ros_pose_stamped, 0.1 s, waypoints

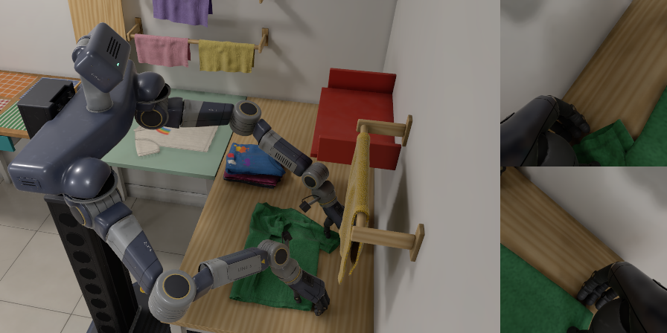R 622 -148 815, -3 0 -100, 100 0 -3, 37, tips 15 21 125, 21 72 125, 4 73 125, -13 73 121, -27 75 109. L 694 102 816, -2 2 -100, -89 46 3, 40, tips 15 -19 125, 21 -74 126, 4 -75 125, -12 -75 122, -28 -77 109. Base. Camera 591 -945 1982, -13 75 -64, 99 17 0
right_pose: {position: {x: 0.6221, y: -0.1485, z: 0.8152}, orientation: {x: -0.708, y: -0.706, z: 0.010, w: 0.012}}
right_gripper: {position: 0.0368}
right_thumb: {thumb_x: 0.0150, thumb_y: 0.0207, thumb_z: 0.1246}
right_index: {index_x: 0.0208, index_y: 0.0722, index_z: 0.1252}
right_middle: {middle_x: 0.0040, middle_y: 0.0729, middle_z: 0.1252}
right_ring: {ring_x: -0.0126, ring_y: 0.0731, ring_z: 0.1212}
right_little: {little_x: -0.0273, little_y: 0.0749, little_z: 0.1095}
left_pose: {position: {x: 0.6941, y: 0.1023, z: 0.8158}, orientation: {x: 0.521, y: -0.853, z: -0.013, w: 0.006}}
left_gripper: {position: 0.0398}
left_thumb: {thumb_x: 0.0149, thumb_y: -0.0193, thumb_z: 0.1250}
left_index: {index_x: 0.0209, index_y: -0.0736, index_z: 0.1258}
left_middle: {middle_x: 0.0042, middle_y: -0.0745, middle_z: 0.1249}
left_ring: {ring_x: -0.0124, ring_y: -0.0747, ring_z: 0.1215}
left_little: {little_x: -0.0278, little_y: -0.0767, little_z: 0.1094}
base: {forward: 0.0000, left: 0.0000, turn_left: 0.000}

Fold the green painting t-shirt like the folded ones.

right_pose: {position: {x: 0.6195, y: -0.1488, z: 0.8124}, orientation: {x: -0.708, y: -0.706, z: 0.010, w: 0.011}}
right_gripper: {position: 0.0271}
right_thumb: {thumb_x: 0.0150, thumb_y: 0.0255, thumb_z: 0.1242}
right_index: {index_x: 0.0208, index_y: 0.0681, index_z: 0.1251}
right_middle: {middle_x: 0.0040, middle_y: 0.0679, middle_z: 0.1252}
right_ring: {ring_x: -0.0126, ring_y: 0.0692, ring_z: 0.1212}
right_little: {little_x: -0.0273, little_y: 0.0709, little_z: 0.1095}
left_pose: {position: {x: 0.6911, y: 0.1040, z: 0.8107}, orientation: {x: 0.521, y: -0.853, z: -0.016, w: 0.008}}
left_gripper: {position: 0.0277}
left_thumb: {thumb_x: 0.0149, thumb_y: -0.0264, thumb_z: 0.1240}
left_index: {index_x: 0.0209, index_y: -0.0671, index_z: 0.1248}
left_middle: {middle_x: 0.0041, middle_y: -0.0706, middle_z: 0.1249}
left_ring: {ring_x: -0.0124, ring_y: -0.0698, ring_z: 0.1215}
left_little: {little_x: -0.0278, little_y: -0.0719, little_z: 0.1094}
base: {forward: 0.0004, left: 0.0001, turn_left: 0.000}
